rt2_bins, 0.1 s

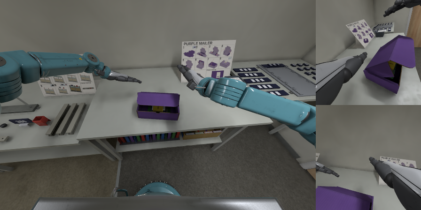R 527 -88 249, 33 56 -76, 94 -19 26, 30, tips 56 104 75, 26 143 97, 4 153 102. L 594 170 146, -37 -29 -88, -74 67 9, 29, tips 55 -104 74, 26 -143 97, 4 -153 102. Base. Head 0 50. Camera 152 0 560, 64 0 -77, 0 -100 0

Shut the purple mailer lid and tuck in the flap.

0 127 129 129 118 126 129 177 128 128 128 128 128 128 128 128 128 127 125 127 137 125 118 178 128 128 128 128 128 128 128 128 128 128 128 128 128 128
